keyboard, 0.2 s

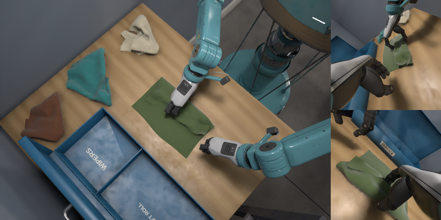R 61 902 296, 0 100 1, -69 1 -72, 59, tips 14 11 124, 21 84 125, 4 84 125. L 166 855 129, 1 100 0, 94 -1 -33, 30, tips 15 -25 124, 21 -69 126, 4 -70 125. Base. Camera 1773, 1 96 29, 100 -1 0

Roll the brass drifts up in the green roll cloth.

R> d1 w1 x14 thumb 0 -9 1 index 0 5 1 middle 0 2 0
